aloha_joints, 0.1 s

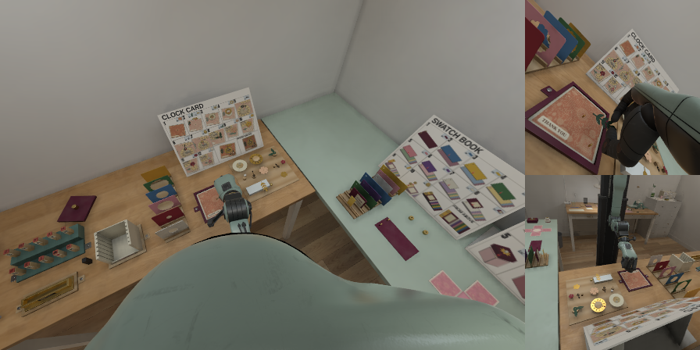R joints 4 -11 120 6 -57 -18, 550 -6 59, 28 -11 -95, 95 18 26, 6, tips 22 37 129, 24 71 130, 8 54 78, -14 50 69. Torso joints 664. Base. Camera 98 -21 832, 53 -17 -83, -30 -96 0
[0.075, -0.196, 2.102, 0.097, -0.989, -0.314, 0.05, 0.022, 0.037, 0.129, 0.024, 0.071, 0.130, 0.008, 0.054, 0.078, -0.014, 0.050, 0.069, 0.664, 0.000, 0.000, 0.000]

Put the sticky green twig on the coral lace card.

[0.123, -0.160, 2.068, 0.329, -1.050, -0.650, 0.00, 0.023, 0.040, 0.127, 0.025, 0.067, 0.129, 0.008, 0.053, 0.078, -0.014, 0.050, 0.070, 0.664, 0.000, 0.000, 0.000]
